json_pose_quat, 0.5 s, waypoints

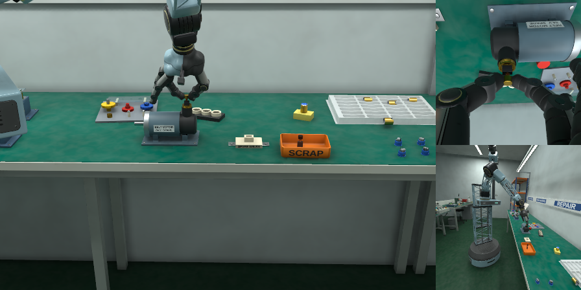R 706 321 148, 20 38 -90, -82 57 6, 8, tips 0 -18 175, 30 95 176, 0 14 177, -30 95 176. Base. Camera 27 -1075 681, 45 79 -41, 87 -49 -1
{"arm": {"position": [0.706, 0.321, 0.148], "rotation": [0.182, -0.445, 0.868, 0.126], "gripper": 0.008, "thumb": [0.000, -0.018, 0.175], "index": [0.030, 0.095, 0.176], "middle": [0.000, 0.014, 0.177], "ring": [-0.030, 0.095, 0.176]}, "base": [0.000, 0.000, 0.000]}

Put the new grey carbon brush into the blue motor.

{"arm": {"position": [0.706, 0.321, 0.135], "rotation": [0.182, -0.445, 0.868, 0.125], "gripper": 0.011, "thumb": [0.000, -0.020, 0.175], "middle": [0.000, 0.015, 0.177]}}
